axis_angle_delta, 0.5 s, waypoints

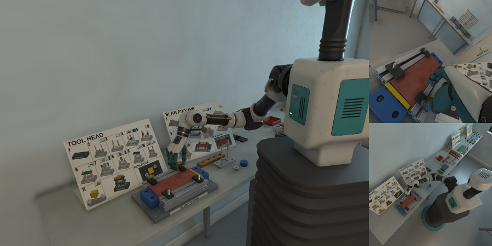R 408 -336 99, 0 0 -100, 70 71 0, 43, tips 16 14 125, 24 73 126, 6 73 125, -10 40 66, -21 39 60. Base. Camera 489 625 664, -11 -93 -35, -99 13 -4

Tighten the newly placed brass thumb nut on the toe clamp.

position: 2.3 -0.8 0.0; rotation: 0.28 -0.95 0.12 0.2; gripper: 3.0; thumb: -0.3 1.4 -0.2; index: 0.0 0.0 0.0; middle: 0.0 0.0 0.0; little: 0.0 0.0 0.0
base: 0.0 0.0 0.0
